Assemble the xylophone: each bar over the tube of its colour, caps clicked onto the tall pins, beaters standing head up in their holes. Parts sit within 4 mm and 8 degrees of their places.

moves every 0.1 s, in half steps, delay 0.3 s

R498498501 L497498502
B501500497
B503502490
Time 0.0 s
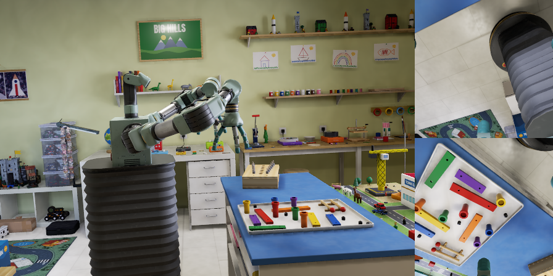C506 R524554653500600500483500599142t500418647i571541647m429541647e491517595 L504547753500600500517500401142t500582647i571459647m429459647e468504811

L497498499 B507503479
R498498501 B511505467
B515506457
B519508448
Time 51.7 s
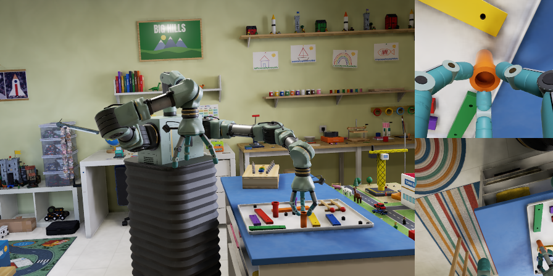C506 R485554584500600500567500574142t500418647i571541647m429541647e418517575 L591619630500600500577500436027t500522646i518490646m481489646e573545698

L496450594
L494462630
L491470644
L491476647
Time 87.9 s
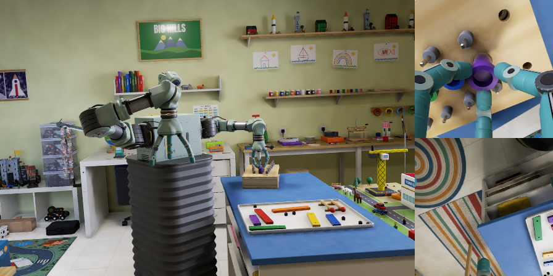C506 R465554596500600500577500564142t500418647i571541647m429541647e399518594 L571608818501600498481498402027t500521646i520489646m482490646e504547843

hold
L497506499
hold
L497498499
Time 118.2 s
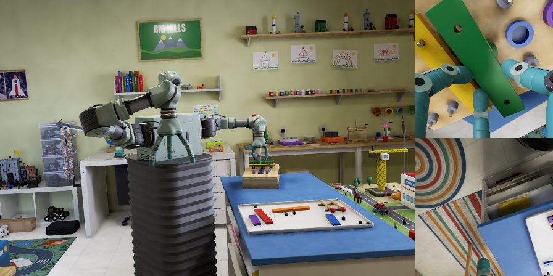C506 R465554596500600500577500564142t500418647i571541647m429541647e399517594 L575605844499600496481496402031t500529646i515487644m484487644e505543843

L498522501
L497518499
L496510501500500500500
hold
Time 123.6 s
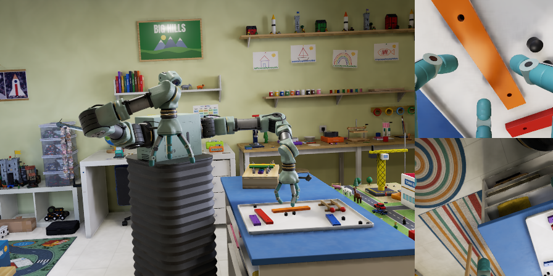C506 R465554596500600500577500564142t500418647i571541647m429541647e398517594 L589626690500600500516500401062t500539646i534480646m467481646e586538755

L499512503
L499526503
L499536503
L498532501
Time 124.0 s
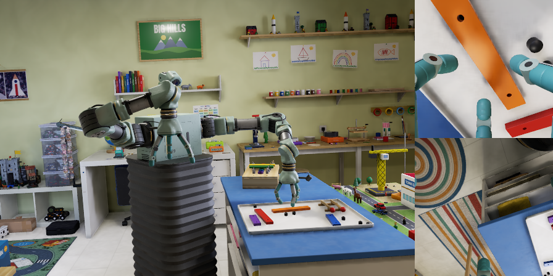C506 R465554595500600500577500564142t500418647i571541647m429541647e398517594 L589626690500600500516500401062t500539646i534480646m467481646e586538755

L498520501
L498508501
hold
Lt500497500i497502500m503502500
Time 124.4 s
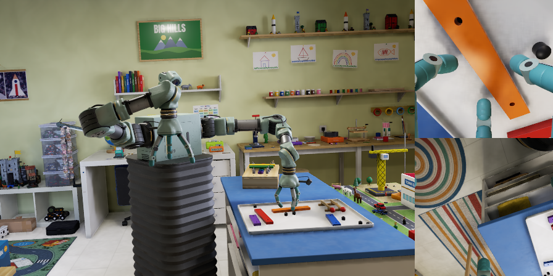C506 R465554596500600500577500564142t500418647i571541647m429541647e398517594 L589631690500600500516500401062t500539646i534480646m467481646e586541753

Lt500489500i490506500m510506500
Lt500489500i490506500
Lt500499500i498501500m501501500
Lt500496499i494504498m506503498
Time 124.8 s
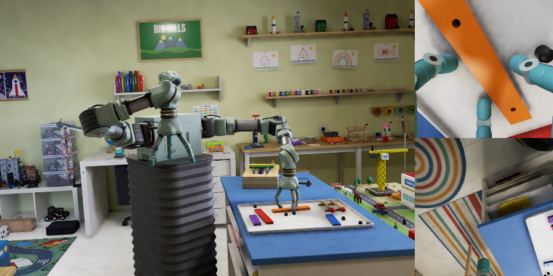C506 R465554596500600500577500564142t500418647i571541647m429541647e398517594 L589632690500600500516500401059t500538646i533481646m468482646e586542753

Lt500492497i490506496m510506496
Lt500487497i486508495m514508495
Lt500489497
Lt500489497i492507497m508507497
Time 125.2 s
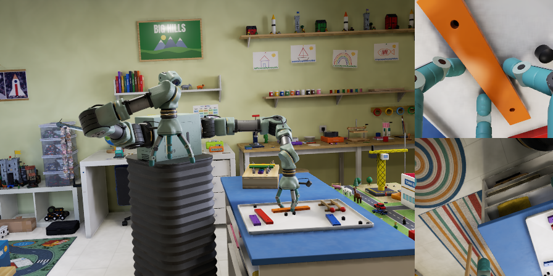C506 R465554596500600500577500564142t500418647i571541647m429541647e398517594 L589632690500600500516500401043t500531646i525486646m475486646e586542754

Lt500489496
hold
hold
L498476504
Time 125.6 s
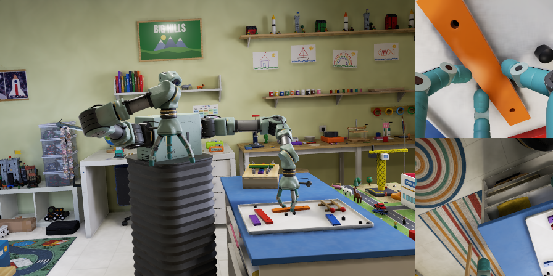C506 R465554596500600500577500564142t500418647i571541647m429541647e398517594 L589632690500600500516500401031t500529646i516487644m484487644e586542754

L497454514500498500500
L495440549500492500500
L495440588500486500500
L491450619500474500500
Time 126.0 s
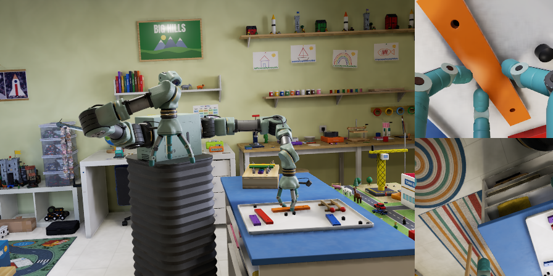C506 R465554595500600500577500564142t500418647i571541647m429541647e398517594 L589630691500600500517500401031t500529646i516487644m484487644e586540755

L492460627500462500500
L491468619500454500500
L492474607502450499500
L493476597502450499500
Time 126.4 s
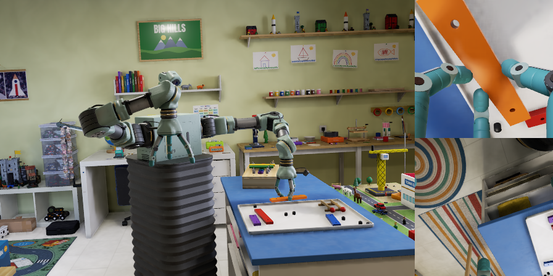C506 R465554596500600500577500564142t500418647i571541647m429541647e398517594 L588621707500600500529500404031t500529646i516487644m484487644e583537773

L492478592502450499500
L492476592500450500500
L492476592500450500500
L494476594500450500500
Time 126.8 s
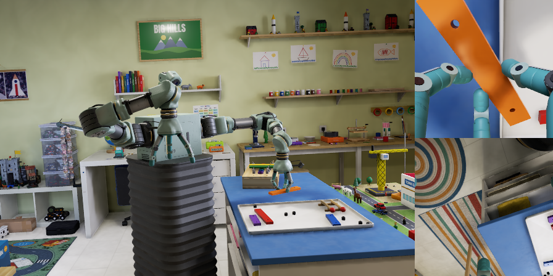C506 R465554596500600500577500564142t500418647i571541647m429541647e398517594 L587617724501600500555500416031t500529646i516487644m484487644e577539791

L492478592501450502500
L492478592501452502500e438530576
L492478592501452502500e438532569
L492476592500452500500e432536568
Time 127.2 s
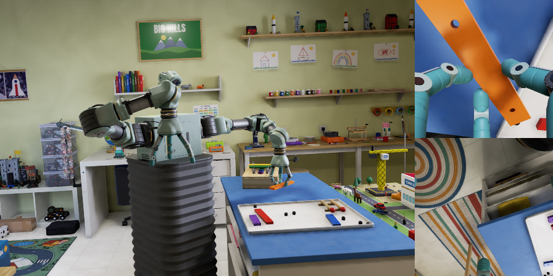C506 R465554596500600500577500564142t500418647i571541647m429541647e398517594 L587614740500600500577499436031t500529646i516487644m484487644e568542807

L492476592500450500500
L492476592502450499500
L492478592502450499500
L492478592502450499500
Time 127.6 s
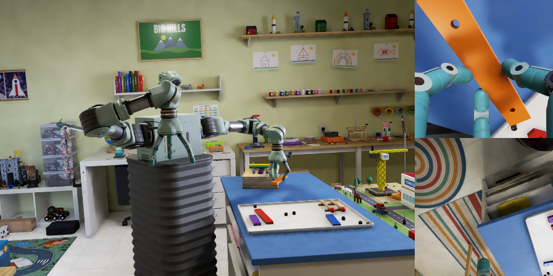C506 R465554596500600500577500564142t500418647i571541647m429541647e398517594 L586610755500600499591500460031t500529646i516487644m484487644e556548819

L492476592500450500500e433518543
L492476592501450502500e436514538
L492476592501450502500e439512534
L492476592502450499500
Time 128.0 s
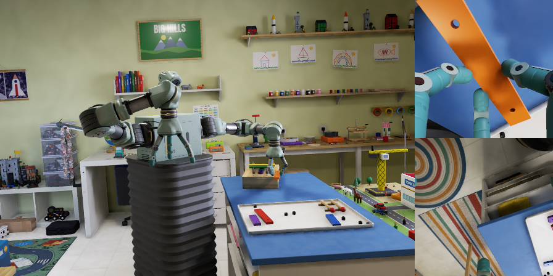C506 R465554596500600500577500564142t500418647i571541647m429541647e398517594 L585606772500600499600500492031t500529646i516487644m484487644e544551828

L492478592502450499500
L492476592502450499500
L492476592500450500500
L492476592500452500500e450500519
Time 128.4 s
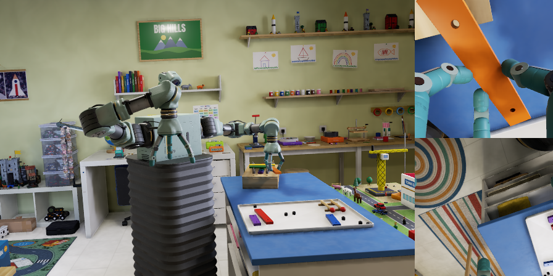C506 R465554596500600500577500564142t500418647i571541647m429541647e398518594 L584604786500600500599500517031t500529646i516487644m484487644e533553834

L492478592500452500500
L492478592500452500500
L494476594500450500500
L494476594502450499500
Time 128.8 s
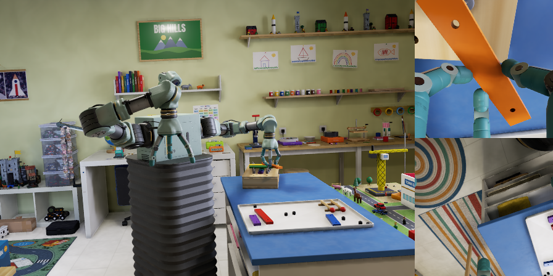C506 R465554596500600500577500564142t500418647i571541647m429541647e398517594 L584600803500600499588500547031t500529646i516487644m484487644e524553838

L492476592503450501500
L492478592503450501500e476494507
L492476592500450500500e476490507
L492478592500450500500e480480506
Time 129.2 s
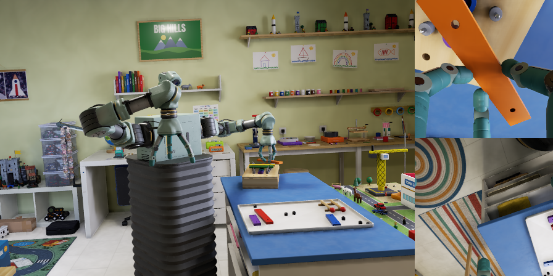C506 R465554596500600500577500564142t500418647i571541647m429541647e398517594 L583597817500600500574500568031t500529646i516487644m484487644e518551840

L492476592500450500500e483470507
L493476597502450499500
L490476603502452499500
L490480618502456499500
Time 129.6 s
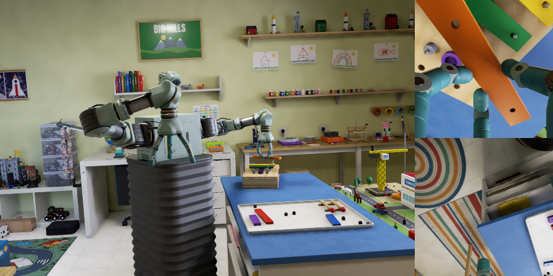C506 R465554596500600500577500564142t500418647i571541647m429541647e399517594 L582593832500600500551501586031t500529646i516487644m484487644e514548841

L490490628500462500500
L491522622500472500500
L491554605e518524495
L494572569502492499500e513546494
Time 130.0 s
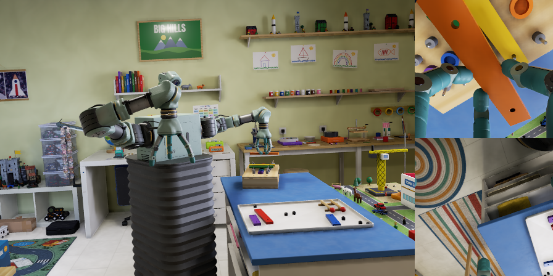C506 R465554596500600500577500564142t500418647i571541647m429541647e399518594 L581591854500600499524501597031t500529646i516487644m484487644e513544841

L496568537
L498544511
hold
L497504499
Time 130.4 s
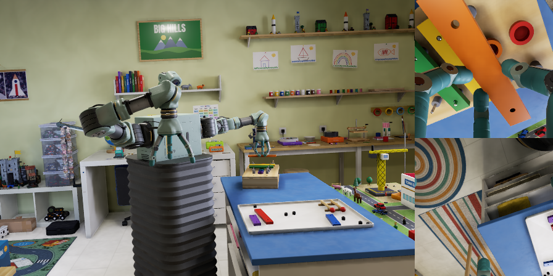C506 R465554596500600500577500564142t500418647i571541647m429541647e399517594 L581601865500600499519501598031t500529646i516487644m484487644e515549841

hold
hold
hold
L499500498507502500500
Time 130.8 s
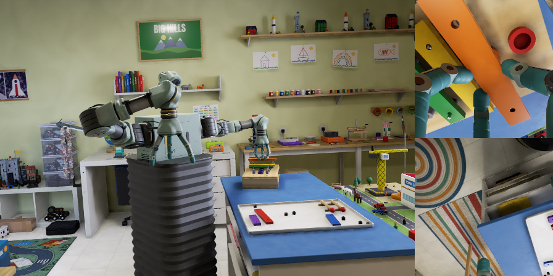C506 R465554596500600500577500564142t500418647i571541647m429541647e398517594 L581604865500600500519500598031t500529646i516487644m484487644e515551840

L501504497511502498500
L499512496e492502503
L501520497504500499500e497506499
L499524498e502506499
L497526499e502510499
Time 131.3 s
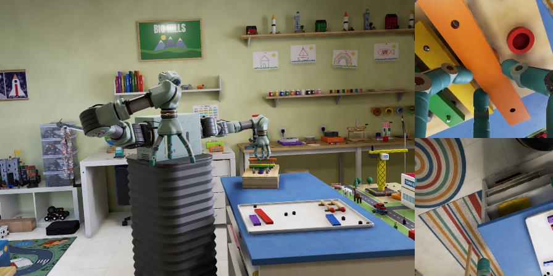C506 R465554596500600500577500564142t500418647i571541647m429541647e399517594 L581605865501600504520496598031t500529646i516487644m484487644e514552841

L497522499e499512498
L497518499
hold
hold
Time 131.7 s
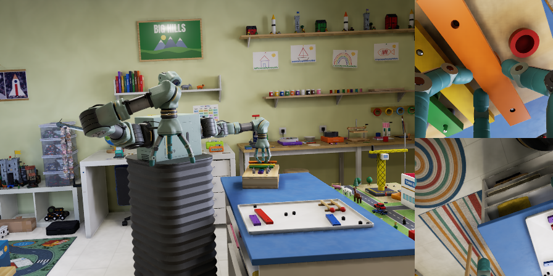C506 R465554596500600500577500564142t500418647i571541647m429541647e399518594 L581610865500600505520495598031t500529646i516487644m484487644e514553840

L497498502
hold
hold
hold
Lt500491497i498505498m502505498
